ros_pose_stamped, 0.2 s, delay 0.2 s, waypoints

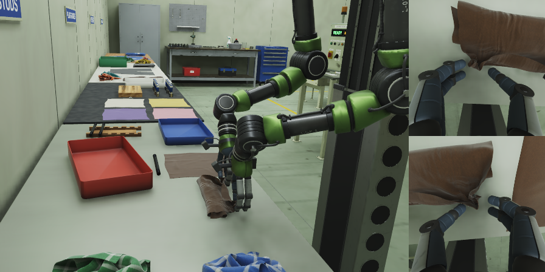R 290 -121 845, 0 0 -100, -4 -100 0, 40, tips 0 -29 145, 12 28 146, -12 28 147. L 299 52 847, 0 0 -100, -3 -100 0, 40, tips 0 29 146, 12 -28 147, -12 -28 147. Base. Camera 609 937 1316, -21 -93 -29, -98 21 4
right_pose: {position: {x: 0.2900, y: -0.1206, z: 0.8455}, orientation: {x: -1.000, y: 0.020, z: -0.001, w: 0.000}}
right_gripper: {position: 0.0396}
right_thumb: {thumb_x: 0.0000, thumb_y: -0.0289, thumb_z: 0.1453}
right_index: {index_x: 0.0115, index_y: 0.0280, index_z: 0.1462}
right_middle: {middle_x: -0.0115, middle_y: 0.0276, middle_z: 0.1465}
left_pose: {position: {x: 0.2992, y: 0.0518, z: 0.8466}, orientation: {x: -1.000, y: 0.017, z: 0.002, w: 0.000}}
left_gripper: {position: 0.0400}
left_thumb: {thumb_x: 0.0000, thumb_y: 0.0293, thumb_z: 0.1455}
left_index: {index_x: 0.0115, index_y: -0.0278, index_z: 0.1466}
left_middle: {middle_x: -0.0115, middle_y: -0.0278, middle_z: 0.1468}
base: {forward: 0.0000, left: 0.0000, turn_left: 0.000}

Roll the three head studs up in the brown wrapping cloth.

right_pose: {position: {x: 0.2926, y: -0.1208, z: 0.8454}, orientation: {x: -1.000, y: 0.020, z: -0.001, w: 0.000}}
right_gripper: {position: 0.0345}
right_thumb: {thumb_x: 0.0000, thumb_y: -0.0249, thumb_z: 0.1453}
right_index: {index_x: 0.0115, index_y: 0.0250, index_z: 0.1462}
right_middle: {middle_x: -0.0115, middle_y: 0.0236, middle_z: 0.1465}
left_pose: {position: {x: 0.3023, y: 0.0512, z: 0.8461}, orientation: {x: -1.000, y: 0.017, z: 0.002, w: 0.000}}
left_gripper: {position: 0.0343}
left_thumb: {thumb_x: 0.0000, thumb_y: 0.0253, thumb_z: 0.1455}
left_index: {index_x: 0.0115, index_y: -0.0238, index_z: 0.1466}
left_middle: {middle_x: -0.0115, middle_y: -0.0228, middle_z: 0.1468}
base: {forward: 0.0002, left: -0.0002, turn_left: 0.000}
